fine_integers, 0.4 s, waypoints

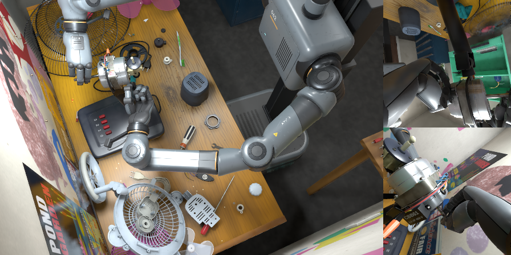R 760 -29 398, 26 21 -94, 10 97 24, 1, tips 17 36 123, 24 54 124, 6 53 124, -14 43 56. L 632 13 375, 1 -81 58, 58 48 66, 0, tips 17 -39 107, 24 -50 109, 6 -45 65, -13 -42 58. Base. Camera 675 587 1384, -16 -35 -93, -94 33 4
75992,-2910,39823,1869,28643,3367,60,1677,3645,12299,2409,5372,12411,560,5339,12379,-1357,4299,5636,63225,1256,37538,9200,2963,-5626,0,1678,-3899,10712,2419,-5005,10897,560,-4498,6536,-1349,-4233,5771,0,0,0

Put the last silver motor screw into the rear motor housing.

75909,-2844,39894,1901,28664,3368,27,2139,6643,10898,2409,4369,11998,560,3656,11399,-1347,4303,5627,63378,1584,38015,9046,3837,-7310,0,1880,-4181,10611,2421,-4627,10674,560,-4505,6536,-1338,-4237,5764,-2,1,2
